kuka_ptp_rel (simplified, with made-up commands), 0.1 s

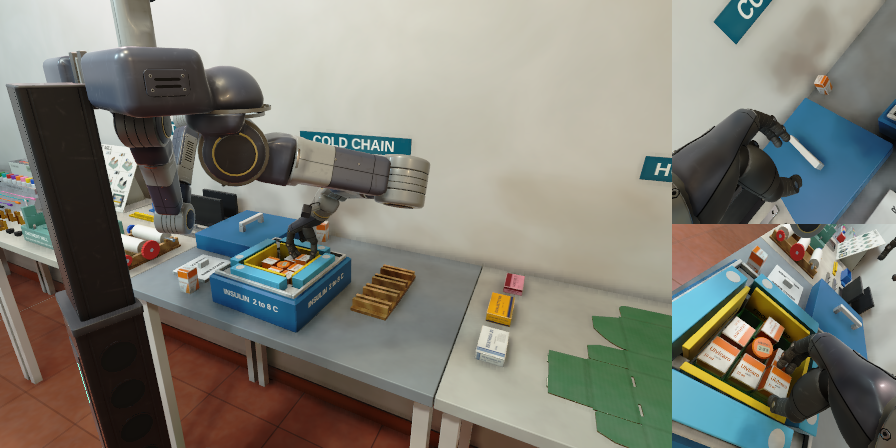R joints 25 74 -107 88 101 -49 -53, 389 20 108, 4 -5 -100, -30 95 -6, 38, tips 15 20 124, 23 73 125, 6 73 125, -10 43 56, -22 42 51. L joints 53 27 -8 119 32 -114 -23, 384 389 252, 0 0 -100, -100 0 0, 48, tips 15 -15 124, 23 -78 125, 6 -78 125, -10 -40 66, -21 -39 60. Torso joints 707. Base. Camera -213 -775 589, 63 69 -36, 74 -68 0

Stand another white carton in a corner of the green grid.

R: PTP_REL {A1 1.61, A2 1.27, A3 0.57, A4 2.05, A5 -0.16, A6 -0.32, A7 2.10}
R: GRIP(44.8)
R: SET_ring({ring_x 0.0, ring_y -0.6, ring_z 1.0})
L: PTP_REL {A1 -1.33, A2 1.12, A3 -0.84, A4 -1.21, A5 0.22, A6 0.50, A7 -0.35}
L: GRIP(48.4)
